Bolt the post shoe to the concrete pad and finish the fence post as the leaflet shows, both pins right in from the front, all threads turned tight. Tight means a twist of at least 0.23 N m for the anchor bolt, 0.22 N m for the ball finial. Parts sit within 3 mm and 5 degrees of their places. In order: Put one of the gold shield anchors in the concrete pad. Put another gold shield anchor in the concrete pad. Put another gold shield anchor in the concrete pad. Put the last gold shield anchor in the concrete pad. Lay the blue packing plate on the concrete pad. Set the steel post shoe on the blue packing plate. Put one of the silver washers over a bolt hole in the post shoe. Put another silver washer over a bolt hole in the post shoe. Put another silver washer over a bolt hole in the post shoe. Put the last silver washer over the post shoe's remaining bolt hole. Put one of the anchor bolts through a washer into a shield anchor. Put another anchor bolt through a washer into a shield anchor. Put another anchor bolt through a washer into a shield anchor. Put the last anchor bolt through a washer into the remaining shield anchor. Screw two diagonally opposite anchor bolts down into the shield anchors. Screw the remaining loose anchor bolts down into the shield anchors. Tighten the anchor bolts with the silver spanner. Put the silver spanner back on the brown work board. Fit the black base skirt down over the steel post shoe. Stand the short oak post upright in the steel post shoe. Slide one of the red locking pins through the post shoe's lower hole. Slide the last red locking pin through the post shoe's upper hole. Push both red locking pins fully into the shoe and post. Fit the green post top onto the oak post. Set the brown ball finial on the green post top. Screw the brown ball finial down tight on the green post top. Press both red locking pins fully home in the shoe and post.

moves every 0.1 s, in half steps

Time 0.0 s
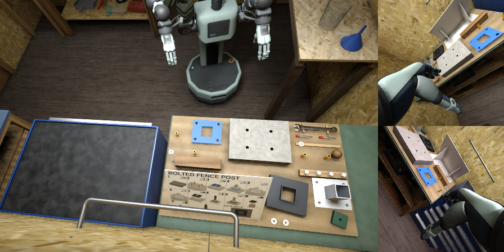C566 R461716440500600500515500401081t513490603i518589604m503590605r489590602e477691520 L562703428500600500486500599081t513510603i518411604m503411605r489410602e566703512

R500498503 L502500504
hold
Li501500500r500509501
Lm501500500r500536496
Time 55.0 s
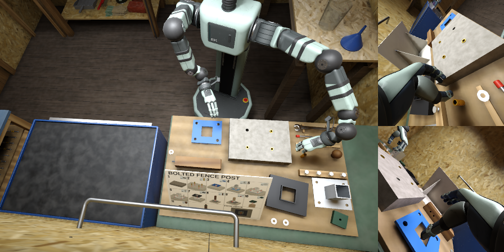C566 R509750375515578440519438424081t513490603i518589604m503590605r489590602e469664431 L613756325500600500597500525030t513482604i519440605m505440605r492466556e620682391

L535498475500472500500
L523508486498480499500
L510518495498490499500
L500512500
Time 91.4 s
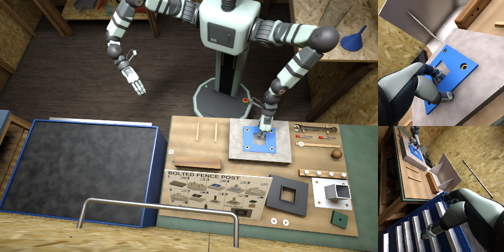C566 R415730405514596477553473420081t513490603i518589604m503590605r489590602e430651469 L566764353496600503511497599035t513485605i519437605m505437605r492464547e606656395

Lt500501500i500499500m500499500
Lt500503500i500497500m500497500
Lt500506500i500494500m500494500r500501502
Lt500504500m500496500r500501504
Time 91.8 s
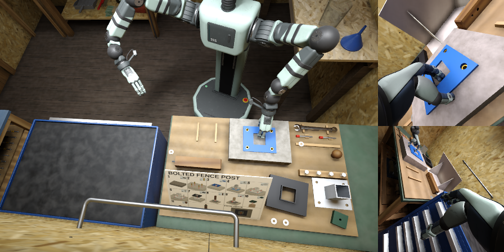C566 R415730405514596477553473420081t513490603i518589604m503590605r489590602e430651469 L566764352496600503511497599044t513489604i519433606m505433605r492465548e606656395

Lr500502505
Lm500499500r500501505
Lr500500504
hold
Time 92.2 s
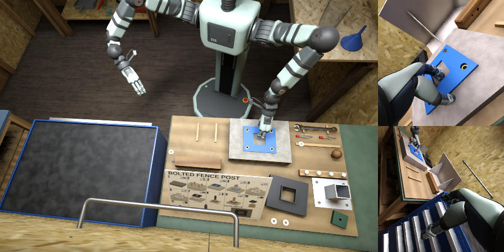C566 R415730405514596477553473420081t513490603i518589604m503590605r489590602e430651469 L566764352496600503511497599047t513491604i519431605m505431605r492466555e606656395

hold
L502498507r500500501
L501498511
L502498510
L503498505
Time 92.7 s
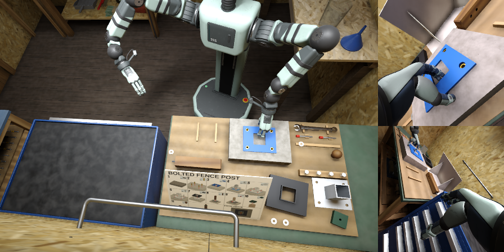C566 R415730405514596477553473420081t513490603i518589604m503590605r489590602e430651469 L566763354496600503511497599047t513491604i519431605m505431605r492466555e606656396

L500498503
L497500503
L502500504
hold
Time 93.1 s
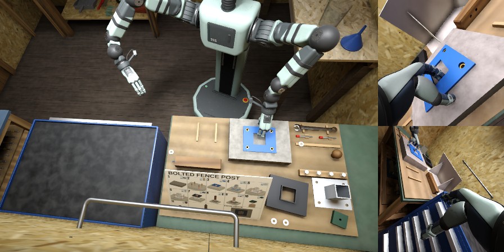C566 R415730405514596477553473420081t513490603i518589604m503590605r489590602e430651469 L566764354496600503511497599047t513491604i519431605m505431605r492466555e606656396

hold
L500500503
L499498502
L501496498
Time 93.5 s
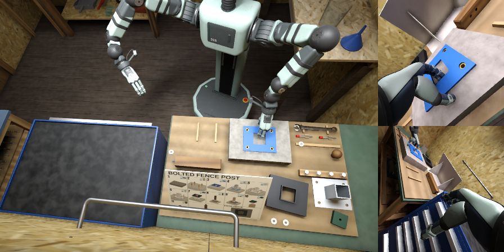C566 R415730405514596477553473420081t513490603i518589604m503590605r489590602e430651469 L566764354496600503511497599047t513491604i519431605m505431605r492466555e606656396

L501496498
hold
hold
L501500493
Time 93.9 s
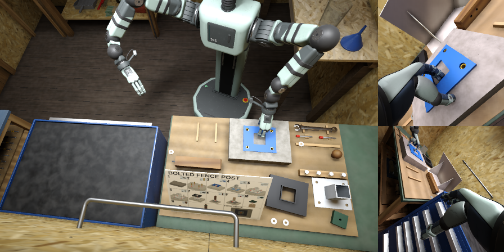C566 R415730405514596477553473420081t513490603i518589604m503590605r489590602e430651469 L566763354496600503511497599047t513491604i519431605m505431605r492466555e606656396

L499500486
L499500489
L500500494
L502498507
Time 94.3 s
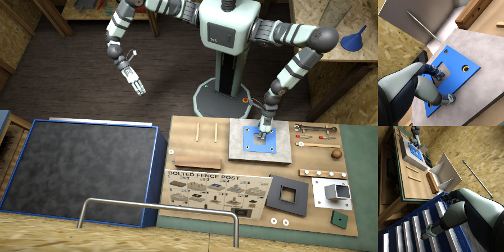C566 R415730405514596477553473420081t513490603i518589604m503590605r489590602e430651469 L566764351496600503511497599047t513491604i519431605m505431605r492466555e605656395

L503498518t500499500
L501498517
L499498510
L502500504e506506500
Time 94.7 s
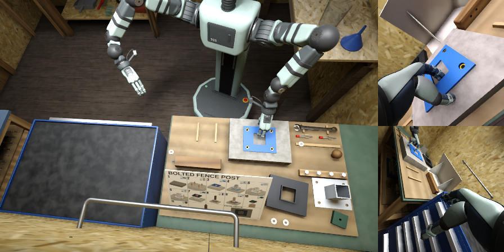C566 R415730405514596477553473420081t513490603i518589604m503590605r489590602e430651469 L566763354496600503511497599047t513490605i519431605m505431605r492466555e605656396

L506500502
L502500504
hold
hold
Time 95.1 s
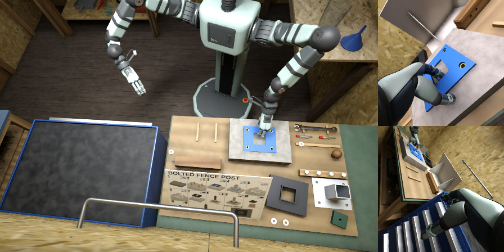C566 R415730405514596477553473420081t513490603i518589604m503590605r489590602e430652469 L566764354496600503511497599047t513490605i519431605m505431605r492466555e607657396

hold
L502498501
L501496498
hold
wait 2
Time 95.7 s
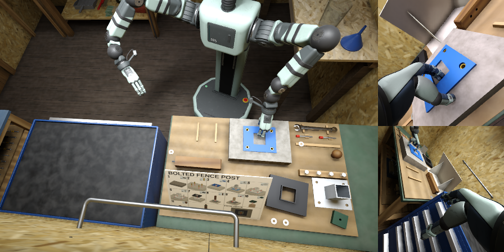C566 R415730405514596477553473420081t513490603i518589604m503590605r489590602e430652469 L566763354496600503511497599047t513490605i519431605m505431605r492466555e606656396

L501498493
L499500486
L500500487
L501500496
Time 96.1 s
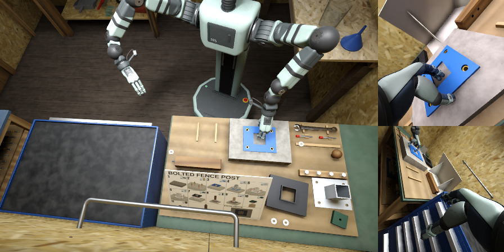C566 R415730405514596477553473420081t513490603i518589604m503590605r489590602e430652469 L566763352496600503511497599047t513490605i519431605m505431605r492466555e606657395

L502498507
L503498518
L504498517
L505500510
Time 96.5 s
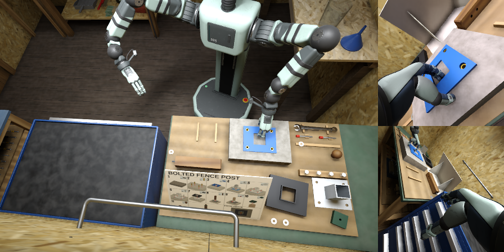C566 R415730405514596477553473420081t513490603i518589604m503590605r489590602e430652469 L566763354496600503511497599047t513490605i519431605m505431605r492466555e607656396

L499500504
L495500503
L499500504
L506500505
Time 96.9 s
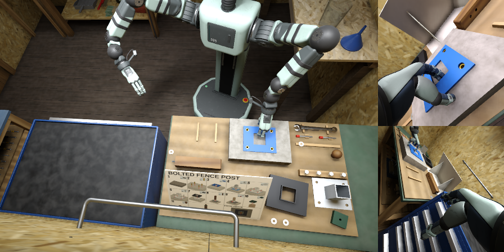C566 R415730405514596477553473420081t513490603i518589604m503590605r489590602e430652469 L566764354496600503511497599047t513490605i519431605m505431605r492466555e606656396

hold
L500498503
L498496499
hold
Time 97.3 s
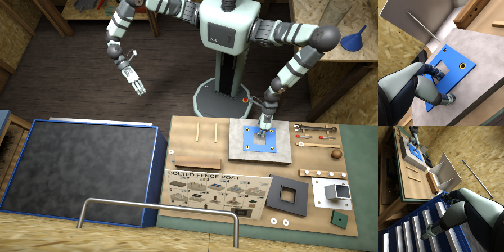C566 R415730405514596477553473420081t513490603i518589604m503590605r489590602e430652469 L566764354496600503511497599047t513490605i519431605m505431605r492466555e606656396

L500496497
hold
L502498501
hold
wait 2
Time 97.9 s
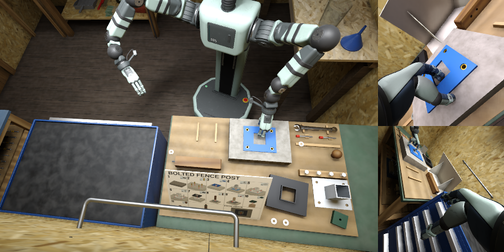C566 R415730405514596477553473420081t513490603i518589604m503590605r489590602e430652469 L566763354496600503511497599047t513490605i519431605m505431605r492466555e606656396

L500478500
L498458496
L493458475498504499500
L486468449498510499500
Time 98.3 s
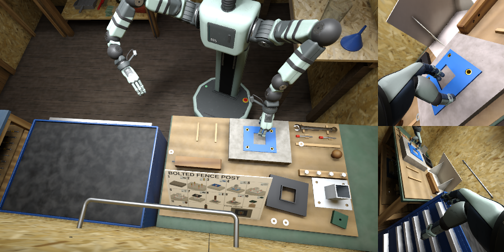C566 R415730405514596477553473420081t513490603i518589604m503590605r489590602e430652469 L565757351496600503512498599047t513490605i519431605m505431605r492466555e606652399

L480476422498514499500
L478482407498516499500
L476482405498514499500
L478482415498514499500
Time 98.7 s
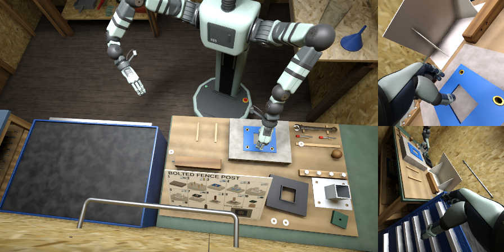C566 R415730405514596477553473420081t513490603i518589604m503590605r489590602e430652469 L561753334497600502522498598047t513490605i519431605m505431605r492466555e600654394

L483484437498512499500
L488488458499508502500
L494494479
hold
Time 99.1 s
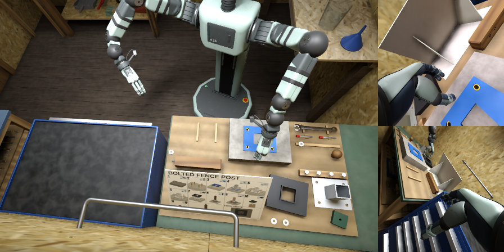C566 R415730405514596477553473420081t513490603i518589604m503590605r489590602e430651469 L557750321498600502529498596047t513490605i519431605m505431605r492466555e595657391

L502498501
hold
B501501501
B504506509
B510516524
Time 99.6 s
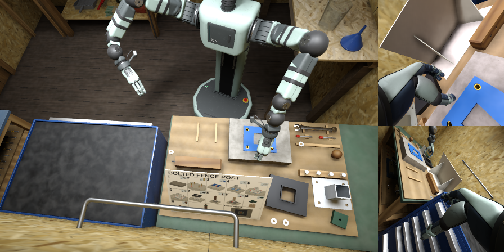C566 R416730403515596477554472420081t513490603i518589604m503590605r489590602e431652467 L559750321498600502528499596047t513490605i519431605m505431605r492466555e597657390

L505502497500500500500 B517527541
B522536554
L511508494 B525542563
R506498500502500501500 B526545565
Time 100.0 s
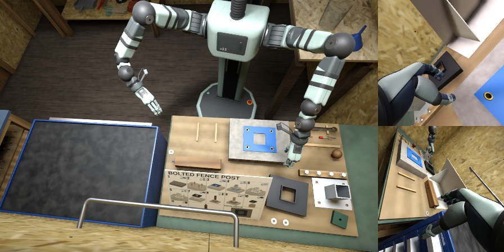C566 R441730371518596480566473429081t513490603i518589604m503590605r489590602e445652436 L594751311498600502513499599047t513490605i519431605m505431605r492466555e621657386

L501494508 B526544564
B522538556
B518530545
B512519529
